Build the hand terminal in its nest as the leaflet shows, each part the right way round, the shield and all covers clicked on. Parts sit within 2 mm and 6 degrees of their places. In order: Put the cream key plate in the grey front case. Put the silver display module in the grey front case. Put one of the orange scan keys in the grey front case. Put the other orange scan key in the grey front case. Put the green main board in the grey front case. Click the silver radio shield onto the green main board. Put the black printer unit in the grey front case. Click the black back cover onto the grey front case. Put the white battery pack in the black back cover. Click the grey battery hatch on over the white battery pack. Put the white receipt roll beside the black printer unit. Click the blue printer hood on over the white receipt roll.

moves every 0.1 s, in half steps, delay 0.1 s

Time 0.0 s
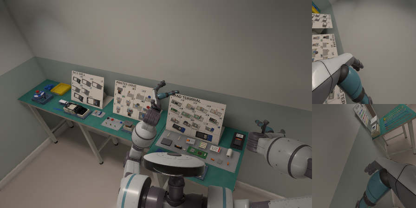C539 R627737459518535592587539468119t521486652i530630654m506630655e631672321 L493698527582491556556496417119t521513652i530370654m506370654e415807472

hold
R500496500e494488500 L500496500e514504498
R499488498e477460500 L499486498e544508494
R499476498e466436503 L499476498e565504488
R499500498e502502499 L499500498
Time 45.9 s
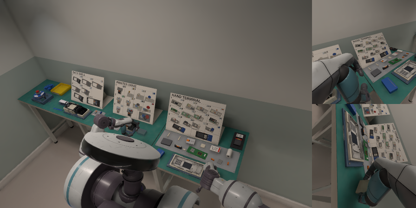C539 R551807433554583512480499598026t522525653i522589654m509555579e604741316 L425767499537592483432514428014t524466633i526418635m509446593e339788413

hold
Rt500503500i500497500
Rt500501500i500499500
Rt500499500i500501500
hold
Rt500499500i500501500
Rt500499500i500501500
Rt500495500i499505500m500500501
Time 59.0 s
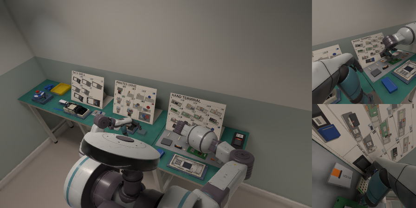C539 R539808496532589466572501569033t521521653i522593655m509555580e570735404 L425767499537592483432514428062t524496654i521381655m509446593e339788413

Li500494498
Ri500499500 Lt499506499i500497499
hold
hold
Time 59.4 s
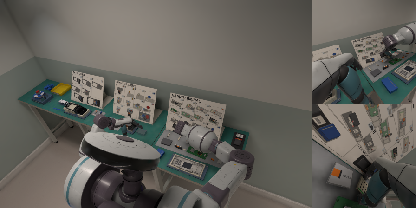C539 R540809496531589466572501569032t521522653i522593654m509555580e570735404 L425767499537592483432514428083t522513652i522374654m509446593e339788413

Ri501499500
R500496500 L507500500t500496501i500504501
R500484500 L518500499t500493502i500508502
R505468492503498501500i499501500m500499503 L536502498501500502500t500490501i500510501
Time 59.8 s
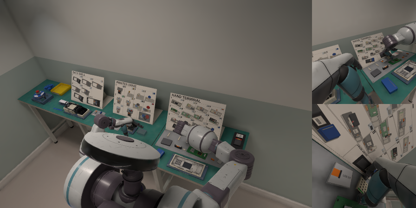C539 R539808496531589466572501569032t521522653i522592654m509555580e571735404 L426767499537592483432514428081t522512652i522375654m509446593e339788413

R511452480508496505500m500500507e540474474 L556504497502500503500t500489501i500508500
R525442455512490509500m500500507 L580506497504500507500t500490500i500507499
R540440430518484515500i500501500m500500508 L602508496509498511500i500507499e547506544
R550444415521480520500m500500507 L612510492511498514500t500497498i500508499e559508549
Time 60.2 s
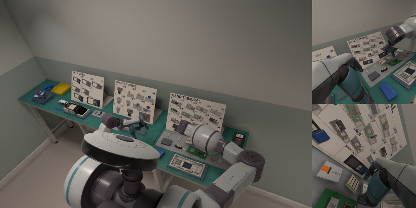C539 R543797490529592474568499574032t521522653i522593654m509555586e579731398 L439769499533593485432512428061t522498654i522388655m509446593e343789418

R553450408523480524500 L613512491511498514500t500495499i500509499e564508550
R552458407523480523500e584500332 L610516493512498516500t500492500i500510500e567506551
R550462408520480523500e562530317 L608518494515500517500t500490500i500506500e575506549
R552466407519478524500e542540308 L608518494515500517500t500489500i500505500
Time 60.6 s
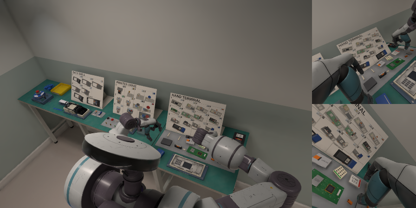C539 R554786469515599497554495584032t521522653i522594654m509554592e603730356 L466773498519598495431510429047t522490653i522400654m509446593e361790432

R556468409519478524500e534508310 L607520493515498517500t499500500i500501500
R556470409519480524500 L606522491516498519500t500491500i501512500m500500498
R554470410517480525500 L604522492514500520500t500499500i500502500m499500500
R553474408514480524500 L605524494514500520500t500496500i500501500m500500501
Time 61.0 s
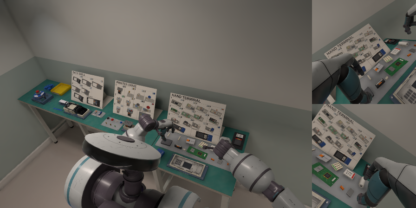C539 R565779451497599511542491590032t521522653i522594654m509555592e610725317 L489778497505600505430507429035t522482653i522408654m508446592e381791442

R554476406514480524500 L610528493517500520500t500496500i500501500m500500501
R559476400514478527500 L616532492518500522500t500497500i500499500
R562476396514478527500 L619534490519502524500i499499500
R558478405511484523500 L615536490518502522500
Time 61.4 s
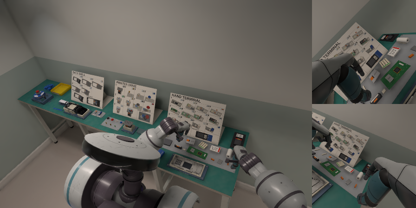C539 R575774433481597517530489595032t521522653i522594654m509555592e608711291 L510783496491598515429504430033t521480653i522406654m508446593e398789446

R552484418508488518500 L607540493518502522500
R544490432506490515500 L602544496517502520500
R536494444504494511500 L597548496516502519500
R527496456501496506500 L580550494514502515500
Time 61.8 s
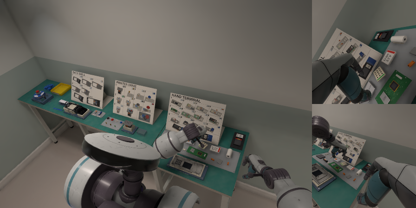C539 R585771416468592521523486596032t521522653i522594654m509555592e602695270 L532791495474593527428501431034t522480653i521405654m508446593e420785449

R518500468 L558546496511502510500
R510500485 L531540498506502506500
R502500496501500502500 L510532501e501500495
L500520500e492502498
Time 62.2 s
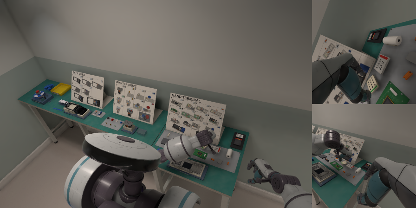C539 R588770410466591522522486596032t521522653i522594654m509555592e599690265 L543801495467588534427499431034t522480653i521405654m508446593e432783447

hold
hold
hold
L498504501501500502500
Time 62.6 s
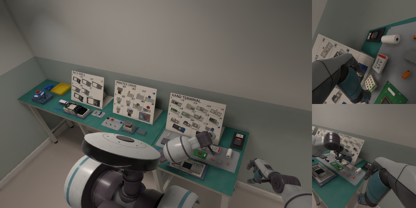C539 R588771411465591522522486596032t521522653i522594654m509555592e599690265 L543802495468588534427500432034t522480653i521405654m508446593e431784446

L495510503
L497516502
L498518501500498500500
L500520500
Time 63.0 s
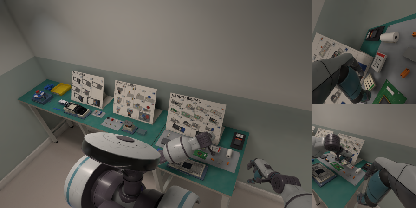C539 R588771411465591522522486596032t521522653i522594654m509555592e599690265 L542805495467588534428499431034t522480653i521405654m508446593e431784446

L500520500
L500516500
L500510500
L500506500
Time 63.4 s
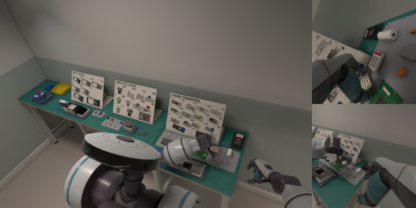C539 R588771411465591522522486596032t521522653i522594654m509555592e599690265 L542808495467588534428499431034t522480653i521405654m508446593e430785445

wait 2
Lt500499500i500501500
Lt500495500i501505500
hold
Lt500495500i500505500
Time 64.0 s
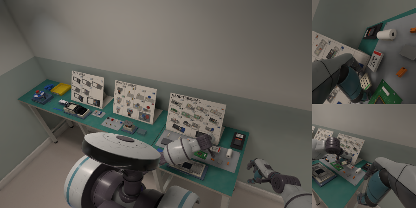C539 R588771411465591522522486596032t521522653i522594654m509555592e599690265 L542808495467588534428499431029t521477653i522408655m508446593e430786445

Lt500496500i500504500
Lt500500499i500501500
Lt500497499i500503499m500500498
Lt501494499i501506499m500501496
hold
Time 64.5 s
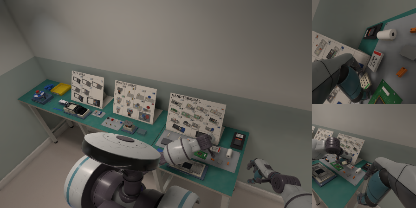C539 R588771411465591522522486596032t521522653i522594654m509555592e599690265 L542808495467588534428499431027t521475653i522410654m508446592e430786445

Lt501493499m500500496
Li500506499m500500496
Lt500494499m500500496
Lm500500496
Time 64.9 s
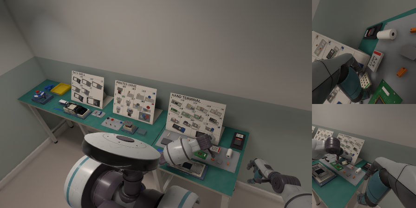C539 R588771411465591522522486596032t521522653i522594654m509555592e599690265 L542808495467588534428499431026t522474653i522410654m509446586e430786445

L500498500
L500490500m500500496
L499480498500502500500
L488468491500510500500m500499497
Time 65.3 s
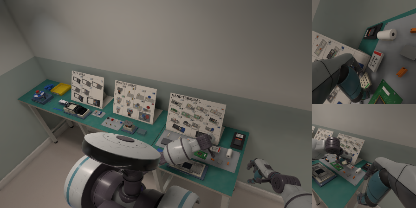C539 R588771411465591522522486596032t521522653i522594654m509555592e599690265 L542807495467588534428499431026t521474653i522410654m509446582e430785445

L472462480500520500500
L450464467500536500500e418502523
L434472455500548500500i501507499m500499498e388500527
L424482450499556498500
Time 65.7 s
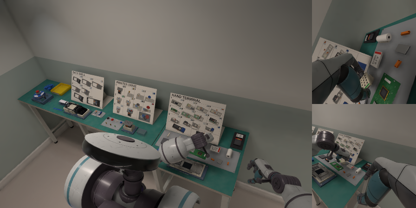C539 R588771411465591522522486596032t521522653i522594654m509555592e599690265 L535799490475588541415500447026t521474653i522410654m509445580e414785449

L422490446497558499500
L422494446498558501500
L422498446497560502500
L420502447496560500500
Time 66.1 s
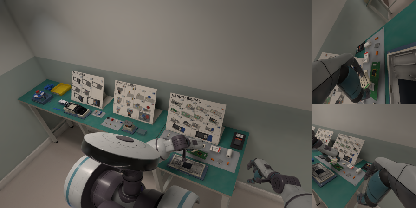C539 R588771411465591522523486596032t521522653i522594654m509555592e599690265 L519797478494588548401500488027t521474653i522410654m509444578e385782453

L421506449496558500500
L429510454497554499500
L436514459497548499500
L448520468496540500500
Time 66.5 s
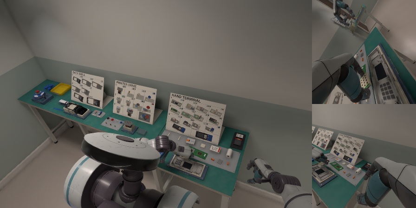C539 R588770411465591522522486596032t521522653i522594654m509555592e599690265 L506798468512588546403500526027t521474653i522410654m509444578e365774455

L462524476496532500500
L478524487496518500500
L490520494498508501500
L497512499498502501500
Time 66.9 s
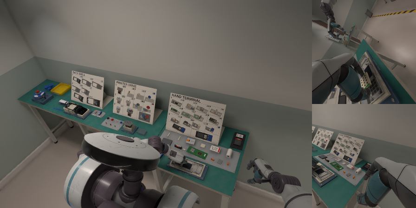C539 R588771411465591522522486596032t521522653i522594654m509555592e599690265 L497803462523589541412501548027t521474653i522410654m509444578e352766455

hold
L500502500
hold
hold
L498506501500502500500
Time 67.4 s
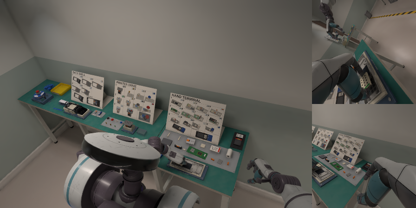C539 R588771411465591522522486596032t521522653i522594654m509555592e599690265 L497804462522589540412500548027t521474653i522410654m509444578e352766455

L497512499
L497510499
L500504500
L501502502
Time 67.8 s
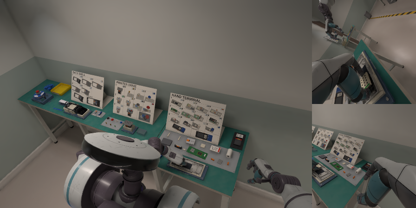C539 R588771411465591522522486596032t521522653i522594654m509555592e599690265 L497806462523589540413500549027t521474653i522410654m509444578e351766455

L500504500
L500504500
hold
hold
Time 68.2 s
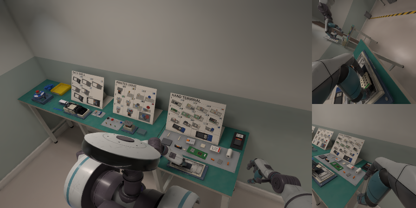C539 R588771411465591522522486596032t521522653i522594654m509555592e599690265 L497806462523589540413500549027t521475653i522410654m509444578e351766455

Lt500495500i500505500
Lt500498500i500502500
Lt500501500i500499500
hold
Lt500501500i500499500
Lt500501500i500499500
Lt500502500i500499500
hold
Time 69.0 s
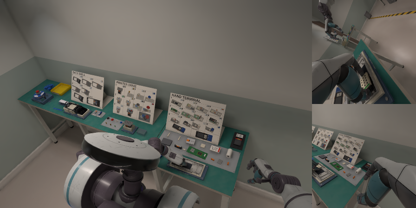C539 R588771411465591522522486596032t521522653i522594654m509555592e599690265 L497806462523589540413500549029t521476653i522408655m509444578e351766455

Li500499500m500501503
Li500499500m500501507
Li500498500m500499509
Lm500500508
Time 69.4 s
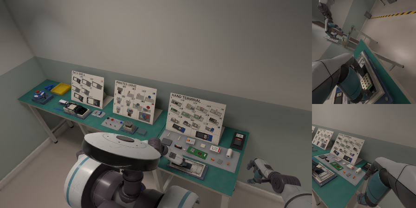C539 R588771411465591522522486596032t521522653i522594654m509555592e599690265 L497806462523589540413501549031t521478653i522407655m509446583e351766455

L502500499501502502500m500500507
L503496498507502512500m500501505
L505490497513500522500
L509488495516498530500
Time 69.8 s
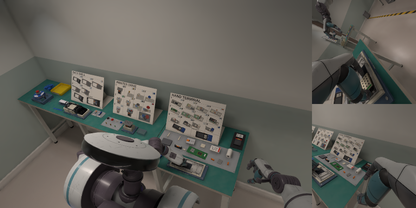C539 R588770411466591522522486596032t521522653i522594654m509555592e599690265 L497806462520589542413496550032t521478653i522406655m509446591e353766456

L509490495516498530500m500500501
L505494497511500519500
hold
hold
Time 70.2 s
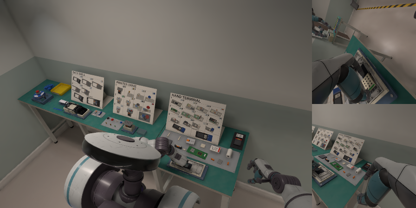C539 R588771411465591521522486596032t521522653i522594654m509555592e599690265 L498804462504586551416475548032t521478653i522406655m509446593e365767461

hold
L498500504498498501500
L494500506
L494500506
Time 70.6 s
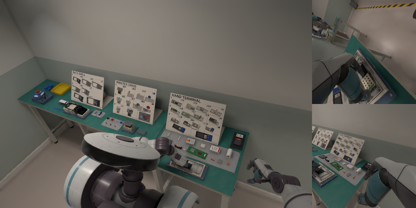C539 R588770411465591522522486596032t521522653i522594654m509555592e599690265 L497804462503586551416475547032t521478653i522406655m509446593e366767461

L495500503
L497500502
L497500502
hold
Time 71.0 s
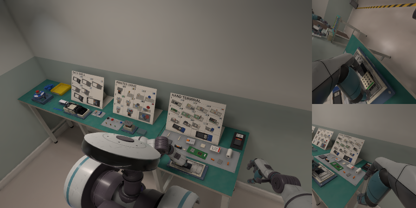C539 R588770411465591522522486596032t521522653i522594654m509555592e599690265 L496804463503586551415475547032t521478653i522406655m509446593e364767461

hold
hold
L498500501
L495500503502500499500
L493500504
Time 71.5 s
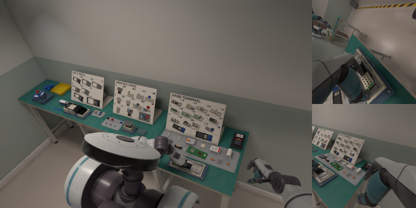C539 R588771411465591522522486596032t521522653i522594654m509555592e599690265 L496804463503586551415475547032t521478653i522406655m509446593e364767461

L492500502
L493500504
L493500504
hold
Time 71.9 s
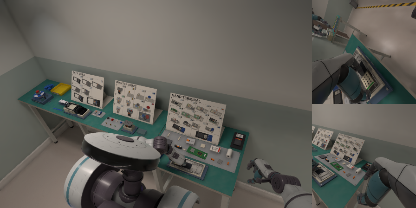C539 R588771411465591522522486596032t521522653i522594654m509555592e599690265 L494804464503586551415475547032t521478653i522406655m509446593e362766461

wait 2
Rt500499500i500502500
Rt500491502i499511502
Rt500479502i499521502
Rt500474500i500529498
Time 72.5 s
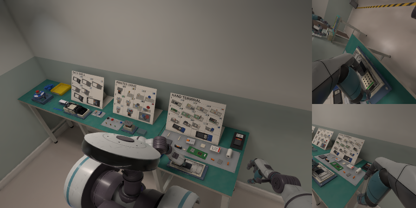C539 R588771411465591522522486596036t521520654i521598655m509555592e599690265 L494804464503586551415475547032t521478653i522406655m509446593e361766461

Rt500475497i501523496
Rt500483497
hold
hold
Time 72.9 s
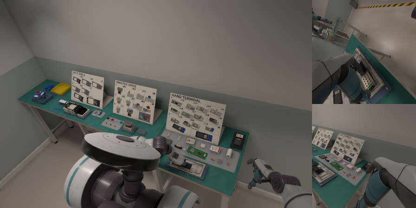C539 R588771411465591522522486596083t521488652i521629653m509555592e599690265 L494804464503586551415475547032t521478653i522406655m509446593e361766461

hold
hold
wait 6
Rt500508502i500491502 L500488500t500503500i499498500
Rt500512502i500487502 L501478502
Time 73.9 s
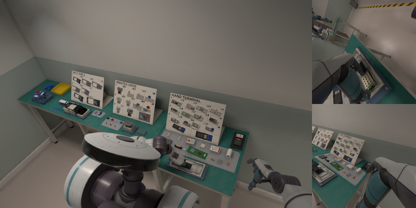C539 R588771411465591522522486596085t521486652i521629653m509555592e599690265 L494804464503586551415475547032t521478653i522406655m509446593e361766461

Rt500514501i500486501 L506470510494488501500i500498500
Rt500512500i500488500 L515470521488476503500
Rt500510500i500490500 L525476534481462504500
Rt500510500i500490497 L528482544476452503500
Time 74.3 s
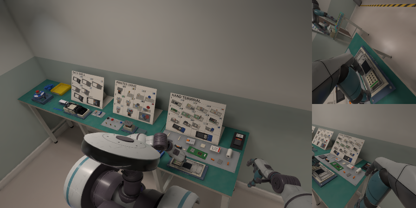C539 R588770411466591522522486596062t521501653i522613654m509555592e599690265 L495798466498588547412476541035t521480653i522403655m509446593e365765463

Rt500509498i500489492 L530488547472448500500e549510508
Rt501510491i502490486 L529490550473446497500
Rt502511484i503491484 L529492553474446495500
Rt502510482i502491489 L528496551473448493500
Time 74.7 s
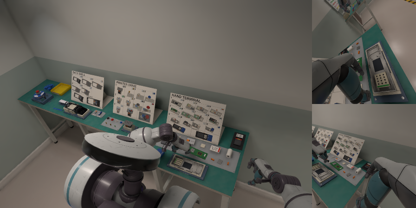C539 R588771411465591521522486596041t522514651i522597646m509555592e599690265 L501795475483595525402481508036t521481653i522403655m509446593e376767465

Rt502507488i502491495 L525498550473448490500
Rt500507495i501491499 L525498550476448486500
Rt500508499i501495500 L523500551478446483500
Rt500504501i500499500 L522502550479446480500
